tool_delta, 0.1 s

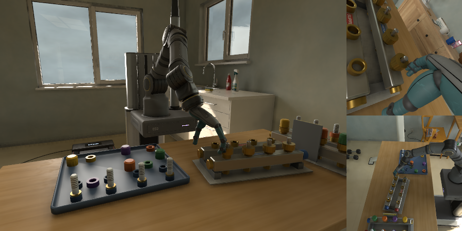R 102 213 569, -4 100 3, 77 5 -64, 78, tips 12 -4 105, 16 90 103, 5 83 106. Base. Camera 307, 0 21 98, 100 0 0

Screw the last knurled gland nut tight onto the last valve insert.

R528488501500500499495t500500500i505489503m500500500 B500500500
